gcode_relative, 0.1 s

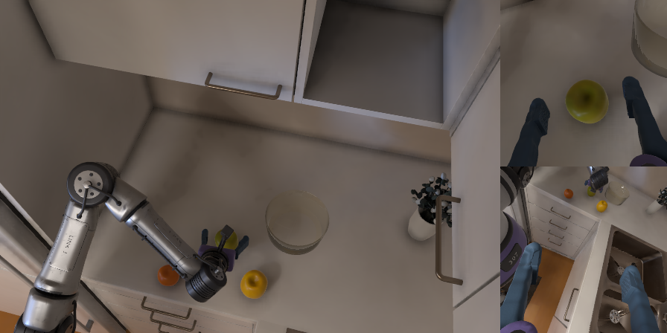R 380 -77 359, -4 81 -59, 98 13 12, 100. L 350 597 72, -5 78 -62, 100 6 0, 94. Camera 532 137 1136, -13 54 -83, 97 24 0

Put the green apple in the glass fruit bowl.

T2 G91 G1 X0.6 Y4.1 Z-10.9
